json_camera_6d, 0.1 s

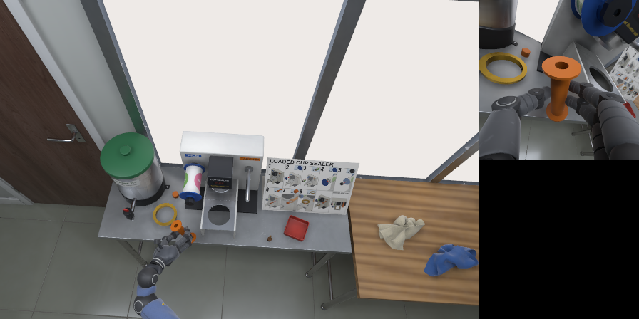R -256 328 1472, 35 -46 81, 89 -10 -44, 24, tips 0 -25 176, 15 22 177, -15 22 178. Base. Camera 1550, 3 -50 -86
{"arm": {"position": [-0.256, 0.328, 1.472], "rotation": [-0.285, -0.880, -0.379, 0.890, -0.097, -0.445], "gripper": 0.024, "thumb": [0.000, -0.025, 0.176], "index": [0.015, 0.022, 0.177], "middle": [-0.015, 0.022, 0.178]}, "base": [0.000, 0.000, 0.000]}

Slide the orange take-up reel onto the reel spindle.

{"arm": {"position": [-0.252, 0.333, 1.459], "rotation": [-0.435, -0.845, -0.311, 0.843, -0.261, -0.470], "gripper": 0.009, "thumb": [0.000, -0.009, 0.170], "index": [0.015, 0.013, 0.174], "middle": [-0.015, 0.010, 0.174]}, "base": [0.000, 0.000, 0.000]}
